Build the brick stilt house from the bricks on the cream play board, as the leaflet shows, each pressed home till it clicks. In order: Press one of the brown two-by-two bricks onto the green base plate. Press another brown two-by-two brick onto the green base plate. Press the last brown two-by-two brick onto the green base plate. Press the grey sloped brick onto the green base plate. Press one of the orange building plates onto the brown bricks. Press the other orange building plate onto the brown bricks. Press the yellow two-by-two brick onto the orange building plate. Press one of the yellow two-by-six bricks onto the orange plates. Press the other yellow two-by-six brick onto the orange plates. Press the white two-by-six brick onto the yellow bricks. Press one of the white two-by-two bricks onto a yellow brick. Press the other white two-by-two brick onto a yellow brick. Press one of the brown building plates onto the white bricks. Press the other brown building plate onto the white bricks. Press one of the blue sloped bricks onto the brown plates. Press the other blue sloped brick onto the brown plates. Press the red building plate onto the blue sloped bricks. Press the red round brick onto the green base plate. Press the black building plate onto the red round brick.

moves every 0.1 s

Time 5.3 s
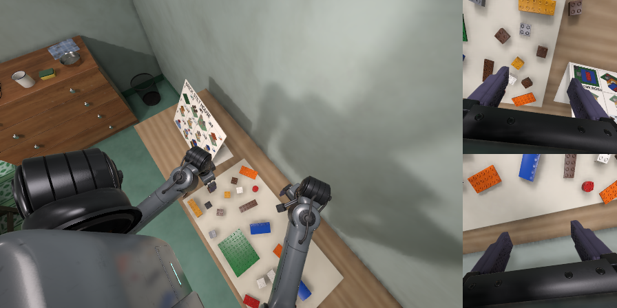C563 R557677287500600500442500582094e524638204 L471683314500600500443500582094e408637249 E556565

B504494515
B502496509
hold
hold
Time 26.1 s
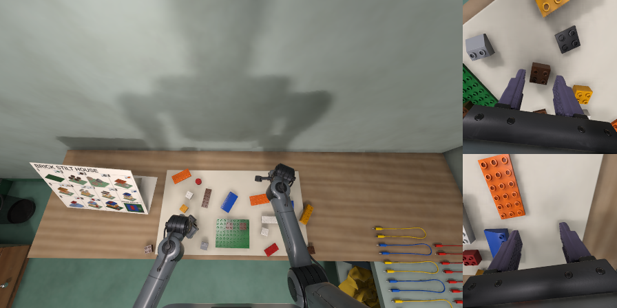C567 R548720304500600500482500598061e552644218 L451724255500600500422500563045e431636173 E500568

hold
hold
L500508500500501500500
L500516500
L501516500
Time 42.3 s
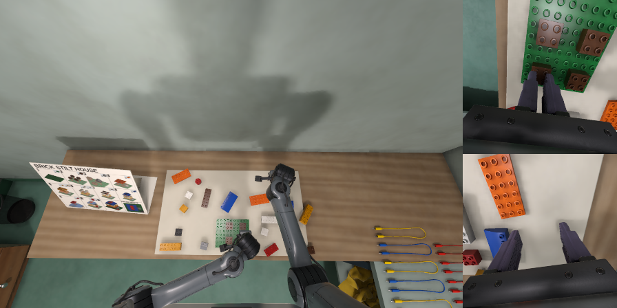C567 R548720304500600500482500598061e552644218 L512724240500600500501500600013e434645203 E500568

L482481498500485500500
L470486496500474500532
L461493494500468500500
L459498494500465500500
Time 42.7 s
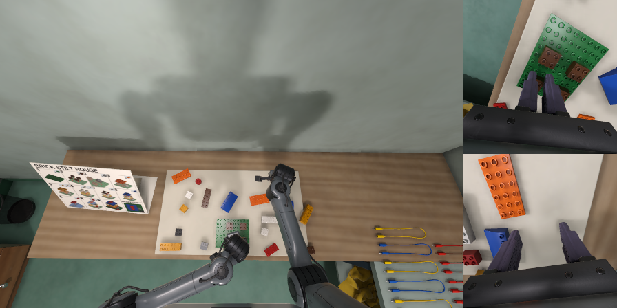C567 R548720304500600500482500598061e552644218 L500717239500600500466500594013e424643198 E500568

L459501494500464500500
L459503495500464500500e489489464
L459506495500465500500e498487458
L460508494501465501500e507484454
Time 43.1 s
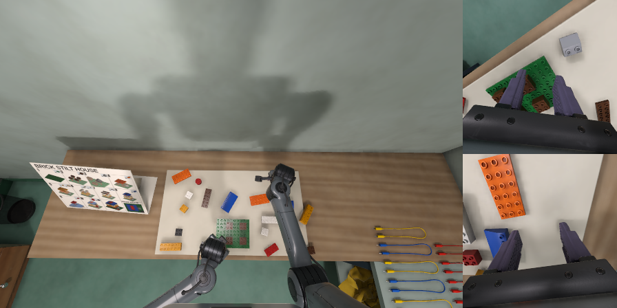C567 R548720304500600500482500598061e552644218 L482718236501600499422501562045e419638181 E500568

L463509495501469501500e515484457
L469511496500473500500e521485463
L478512497500481500500e519489475
L487510498501489501500e515494487
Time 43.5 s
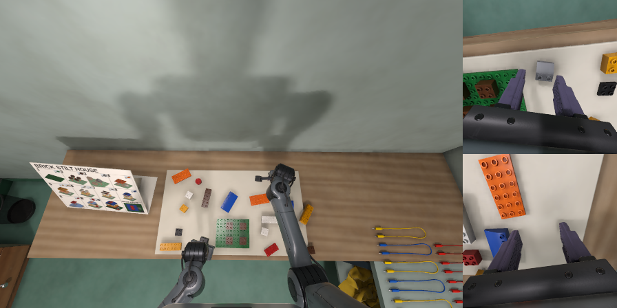C567 R548720304500600500482500598061e552644218 L468722234501600500404501526045e427631165 E500568

L494506500501495501500e508498495
L499502500500499500500e502499499
Le499500500
hold
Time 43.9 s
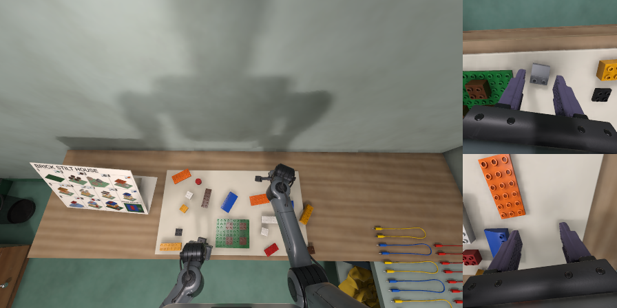C567 R548720304500600500482500598061e552644218 L467724234500600500402500522045e429631163 E500568

L500502500
L500510501
L500517500
L500516500
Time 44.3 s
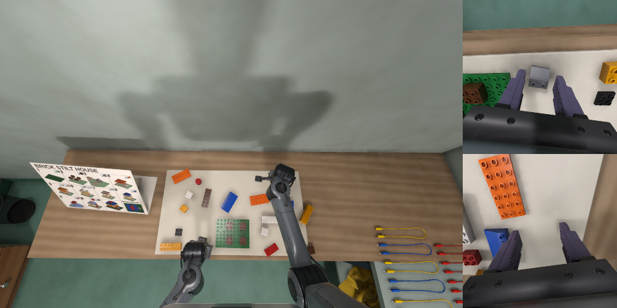C567 R548720304500600500482500598061e552644218 L466728234500600500403500522045e432631164 E500568

L500511500500500500460
L500506500500500500460
L500503500500500500460
hold
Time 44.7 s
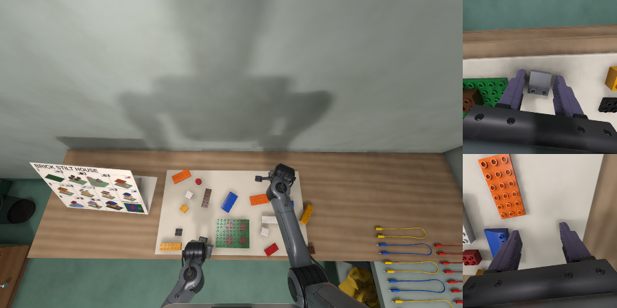C567 R548720304500600500482500598061e552644218 L466731234500600500403500522045e434632164 E500568

L500500500500500500461
hold
hold
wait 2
R495498495 L500488500
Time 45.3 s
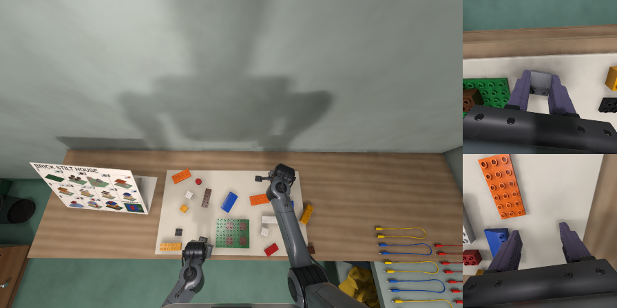C567 R548720303500600500482500598061e552644218 L466731234500600500403500522031e434632164 E500568

R488496488 L500475501
R481500481 L501465501500503500500
R477504476 L504462503500508500500
R475507476 L511477508500522500500
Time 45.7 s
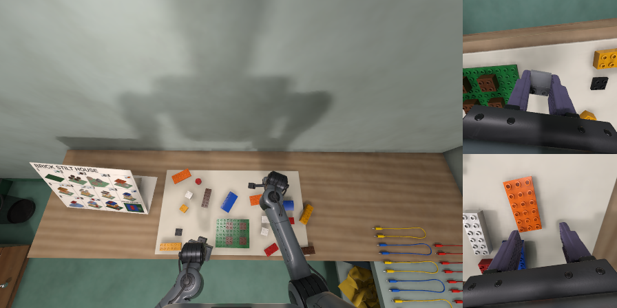C567 R539720294500600500482500598061e552645211 L468716235500600501405500532031e423632166 E500568

R478508479 L518496513499535500500
R485508485 L523504516499541500500
R492508491 L524506516500542500500
R496505496500500500500 L523506516500542500500
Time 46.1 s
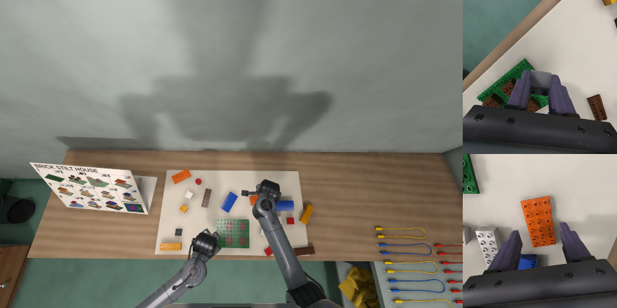C567 R533724289500600500482500598061e550644206 L477718242499600500442499581031e416637182 E500568

L522506516500542499500
L521506514500538499500
L518506512500532500500
L512504509500523500500
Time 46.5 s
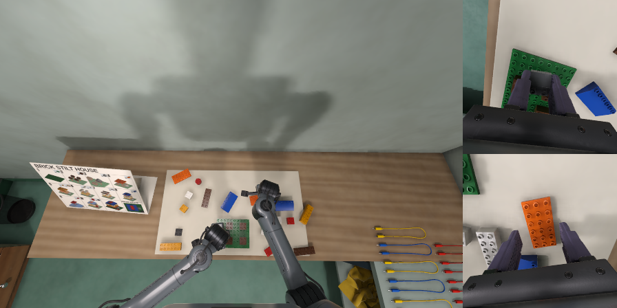C567 R533724288500600500482500598061e550644206 L486720248499600500492500600031e418641192 E500568

L508503506500515499500
L504504502500507499500
L501504501
hold
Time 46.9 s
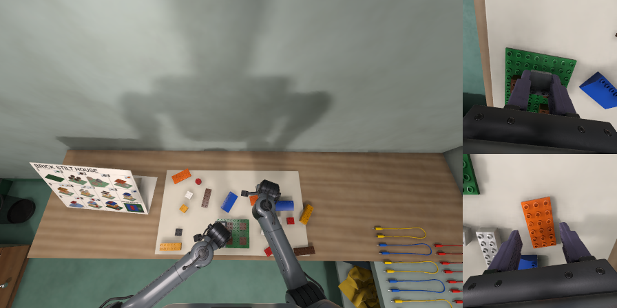C567 R533724289500600500482500598061e550644206 L487722249500600500502500600031e420642193 E500568

hold
hold
L499505500
L499510499
L500511499
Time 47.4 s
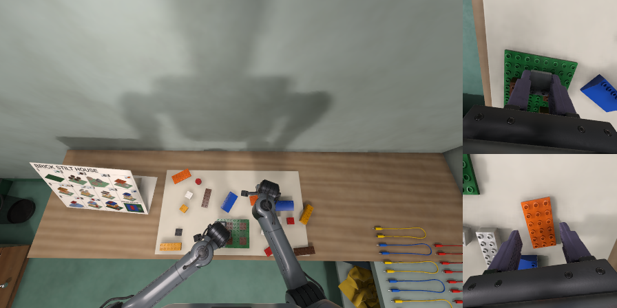C567 R533724289500600500482500598061e550644206 L487724249500600500501500600031e421642193 E500568

L500511500
L500509501
L501508500
L501506500
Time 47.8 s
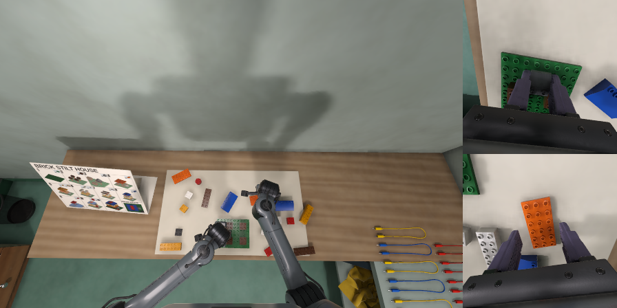C567 R533724289500600500482500598061e550644206 L487728248500600500501500600031e422642193 E500568

L500505500
L500508500e505500498
L500512500
hold
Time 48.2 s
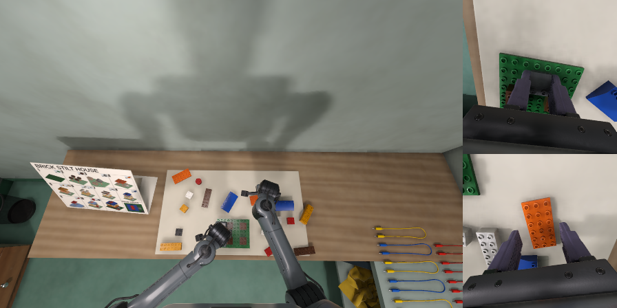C567 R533724288500600500482500598061e549644206 L487730249500600500501500600031e424642193 E500568

L499509500
hold
hold
R501509501 L500505500
R501517501 L500502500
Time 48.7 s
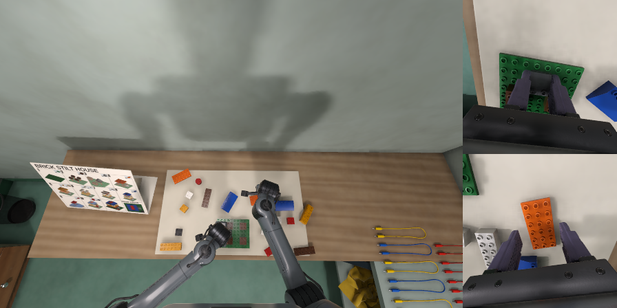C567 R533726289500600500482500598061e548644207 L487730248500600500501500600031e424642193 E500568

R500517501 L500501500
R501513501
R501509500
R500504500
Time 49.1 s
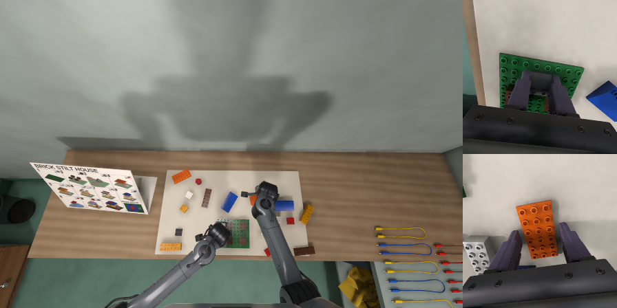C567 R534732289500600500482500598061e545644208 L487730248500600500501500600031e424642193 E500568

R500501500
hold
R500501500500500500460 L500501500500500500510
R500501500500500500460 L500501500500500500508
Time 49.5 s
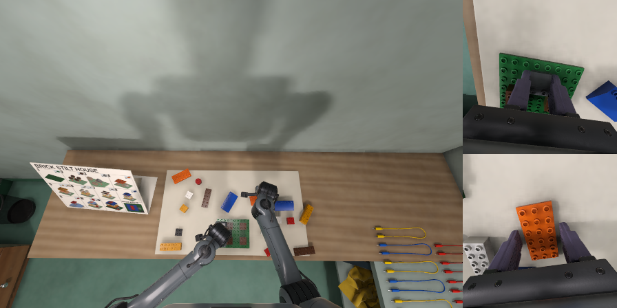C567 R533732289500600500482500598061e545644208 L487730248500600500501500600031e424642193 E500568

R500500500500500500460
R500500500
hold
R500500500500500500460
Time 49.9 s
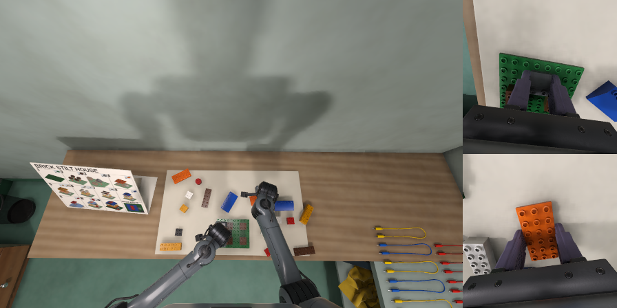C567 R533732289500600500482500598047e545644208 L487730248500600500501500600031e424642193 E500568

R500500500500500500490
R500500500500500500490
R500500500500500500490
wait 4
R500489500 L500488500
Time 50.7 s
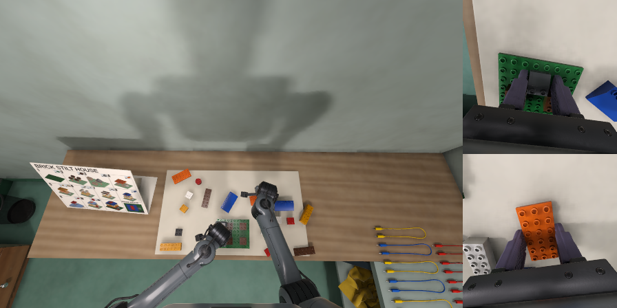C567 R533732289500600500482500598047e545644208 L487730249500600500501500600039e424642193 E500568

R500477500 L499474502500499500500
R500465500 L495461507500494500500
R499460497500497500500 L489454514500488500540
R491474484499484500500 L480459525500478500540
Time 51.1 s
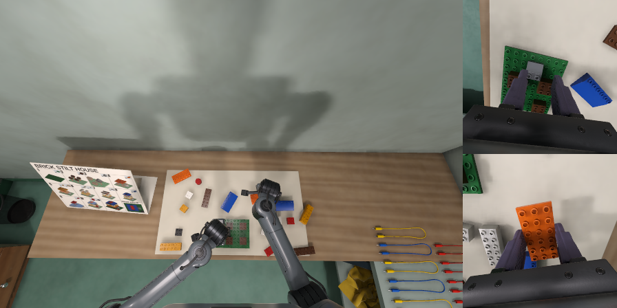C567 R533718289500600501480499598047e553644206 L485714252501600500492500600039e419641192 E500568

R482494470499471500500 L471470535500469500540
R478504463500466500500 L467482539499464500540
R478504463500465500500 L465492542499462500540
R479504464500465500500 L466500544500462501531
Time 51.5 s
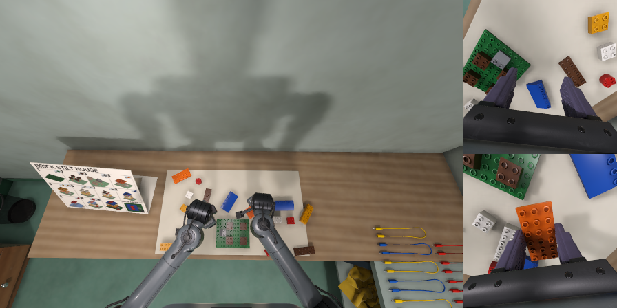C567 R526717276500600500442500582047e562644197 L473705266501600500450501586070e426642191 E500568

R479505464499465501500 L465504544500462501500
R478505464499465501500 L464508543500462501500
R478505465500466500500 L465511543501462501500
R481505469500469500500 L466513543501462500500
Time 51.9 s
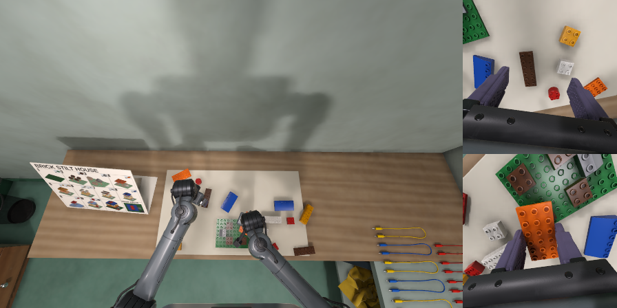C567 R515719258501600500406501534047e571642192 L455708287500600500407500537093e435644201 E500568

R484504474500473501500 L466515543500463500500
R488503481500481501500 L466518543500463501500
R492503487499488500500 L466519542500464501500
R496504494499494500500 L469519537500468501500e518493547
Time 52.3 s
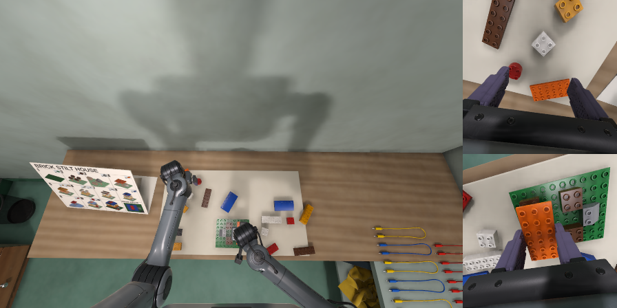C567 R510721248500600500400500503047e575641193 L440716306501600500402500481093e444644220 E500568

R499504499 L475519531500473501500
L483517521501481501500
R500501500 L490513513501488501500
L495507505
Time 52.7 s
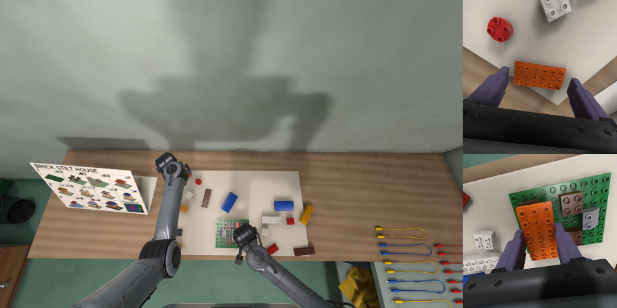C567 R510722248500600500400500501047e575641192 L432723315500600500412500453093e448640235 E500568

R500500500 L499502502500499500500
hold
hold
R500504500
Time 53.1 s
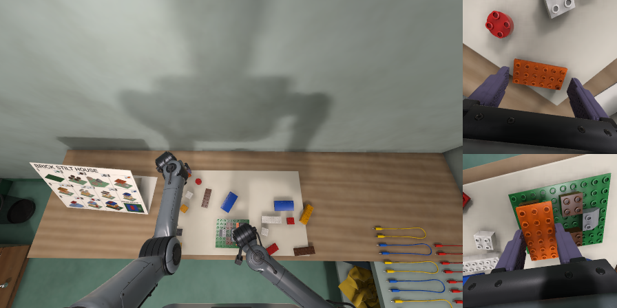C567 R510722248500600500400500502047e575641192 L431724316500600500413500451093e448640236 E500568

R500508501500499500500
R500508501
R501507500
R500507500
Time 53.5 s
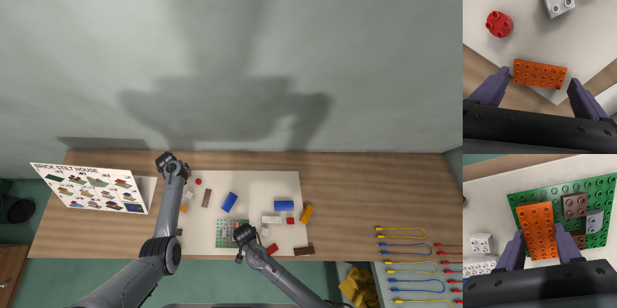C567 R510725248500600500400500501047e573642192 L431724316500600500413500451093e448640236 E500568

R500509500
R500511500e499501501
R500511500e499500501 L499499500
R500511500e497500499
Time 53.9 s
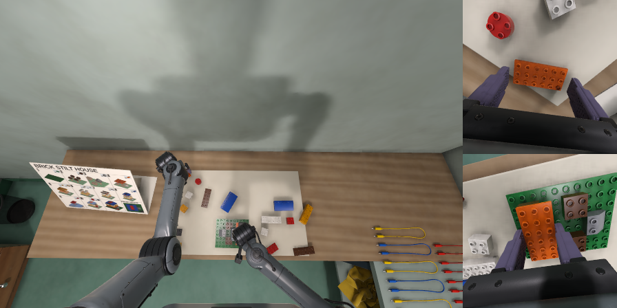C567 R509726248500600500400500501047e573642193 L431724316500600500413500451093e448640236 E500568

hold
hold
hold
R500505500 L499502500
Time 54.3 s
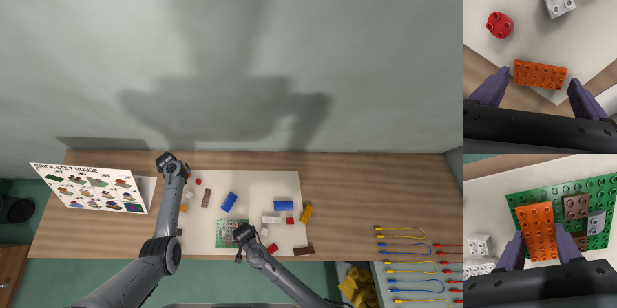C567 R509727248500600500400500501047e573642192 L431724316500600500413500451093e448640236 E500568

R500502500 L499505501
R500501500 L500507501500501500500
L500509500
L500511499
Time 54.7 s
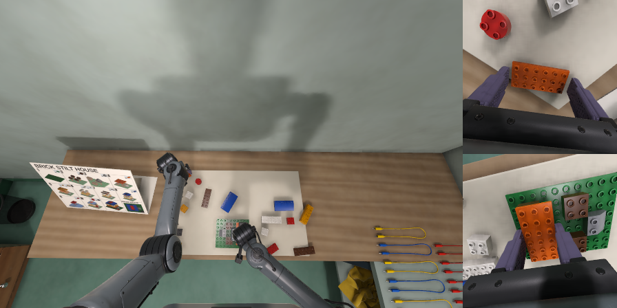C567 R510726248500600500400500501047e573642192 L431727316500600500412500452093e449640237 E500568

L500512500
L500509501
L500504500
hold
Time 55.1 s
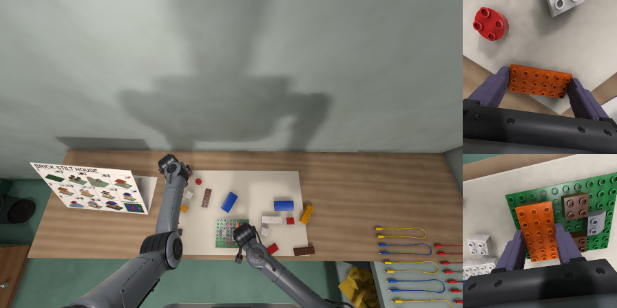C567 R510727248500600500400500501047e573642192 L431731316500600500413500452093e449639238 E500568

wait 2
R500501500500500500510 L500500500500500500460
R500501500500500500508 L500501500500500500460
L500501500500500500460
hold
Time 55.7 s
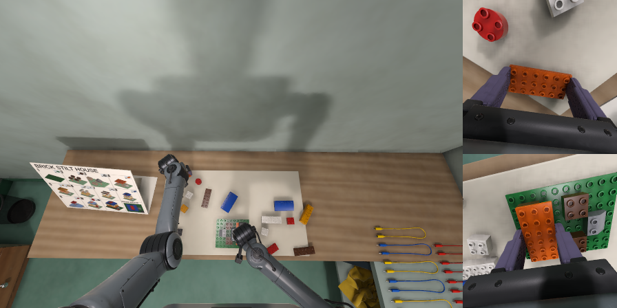C567 R510727249500600500400500501047e573642192 L431731316500600500413500452089e449639238 E500568

L500500500500500500460
L500500500500500500490
L500500500500500500490
L500500500500500500490
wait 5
R500488500 L500489500
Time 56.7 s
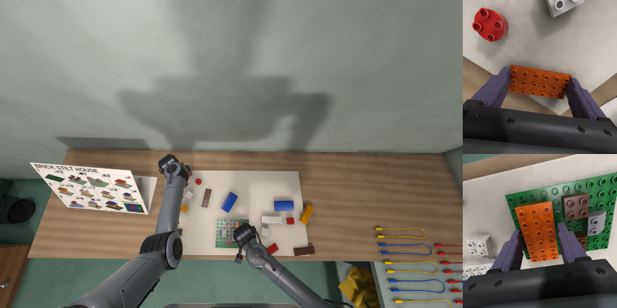C567 R510727248500600500400500501055e573642192 L431731316500600500413500452088e449639238 E500568

R502476501 L500476500
R514470504500503500500 L501465499500501500500
R525469506500505500500 L503461498500502500500
R519480504500504500500 L503474498
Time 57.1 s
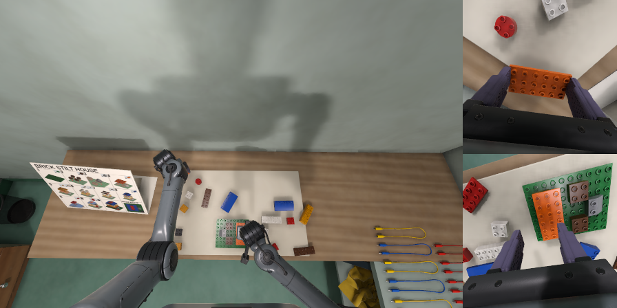C567 R516713250500600500400500505055e580640191 L432715316500600501412500453088e446641233 E500568

Re510498501 L501492499499501500500
R500500501 L499499500
hold
R500501499500500500500
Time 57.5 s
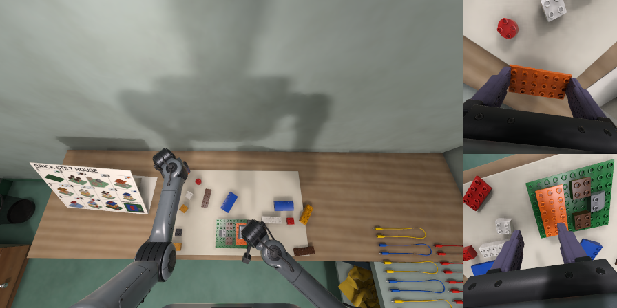C567 R517713251500600500400500506055e582639191 L432715315500600500411500454088e445642232 E500568

Re504500506
hold
hold
R500500499500500500491e500502505 L500500499
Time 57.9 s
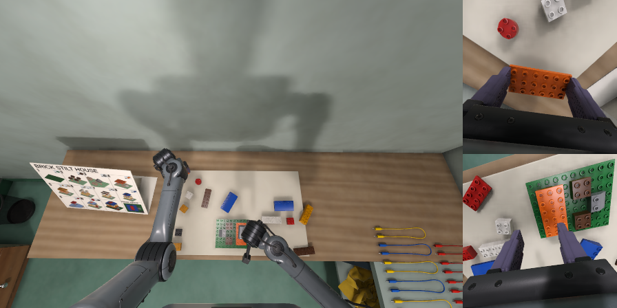C567 R517713250500600500400500506055e584639192 L432715315500600500411500454088e445641232 E500568

R517497504500504500500e501499495 L510500488500510500500
R543493512500509500500 L526500474500524499500
R557494511499511500500 L535503462500532500500
R559499512500512500500 L535504459500533500500
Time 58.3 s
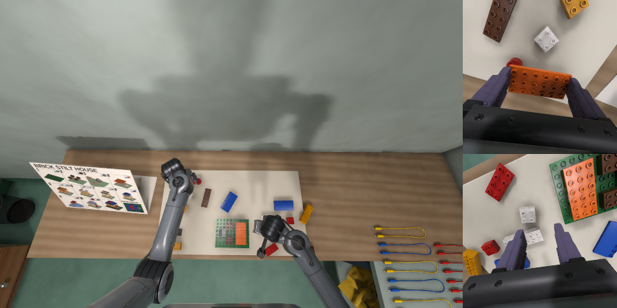C567 R535711255499600500402499519046e581637183 L443715303499600500401499489088e444644221 E500568

R559502516500512499500 L534502462500533500500
R559504517500511499500 L535501464500533499500
R559506516500511499500 L535502463500533499500
R559508515500512499500e479507511 L535503463500533500500
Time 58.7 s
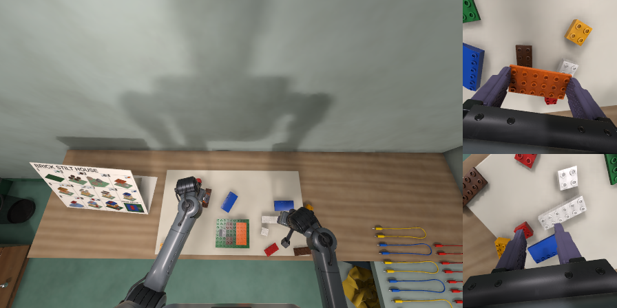C567 R561713262499600499407500536046e567637177 L459716287500600500408500539088e440645204 E500568

R559510516501512501500 L535503463500533500500
R558512516500512503500 L535503463499533500500
R551513514500511507500e476514547 L534503463499532500500
R543513513500509511500e481513560 L534502463500532499500
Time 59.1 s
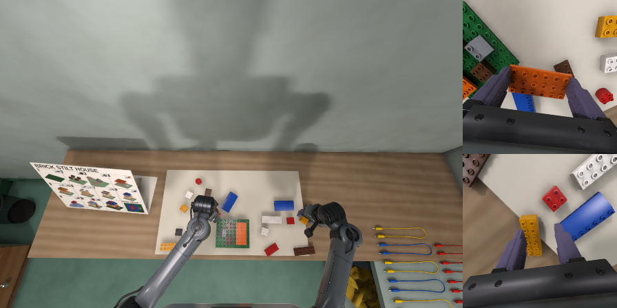C567 R585719268491600500415492552046e555642192 L475717270499600500439500579088e432644196 E500568

R529512509499507511500 L536502463500533499500
R516511506499504508500 L535503463500533500500
R508507503500502504500 L531503465500530500500
R504502502 L528503469499527499500
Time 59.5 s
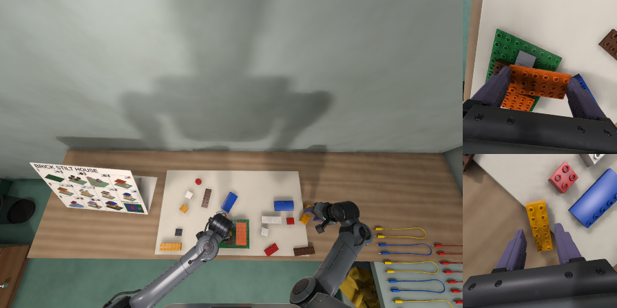C567 R592723270480598501419483556046e553645208 L490718254499600501483499598088e425643196 E500568

L522503477499520499500
L515502485500513500500
R500500500 L508503492500508500500
L502504498
